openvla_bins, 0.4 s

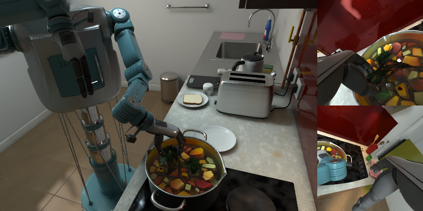R -203 -64 587, 7 83 55, 42 48 -77, 96, tips 15 -12 123, 21 106 124, 4 106 125. L 45 158 733, 20 85 49, -97 24 -1, 36, tips 15 -18 125, 21 -69 125, 4 -70 125. Camera 694, -7 -83 -55

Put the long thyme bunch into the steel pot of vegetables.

128 128 128 128 128 128 255 128 128 128 128 128 128 128 128 128 125 83 110 128 128 128 147 128 136 128 128 117 128 128 118 128
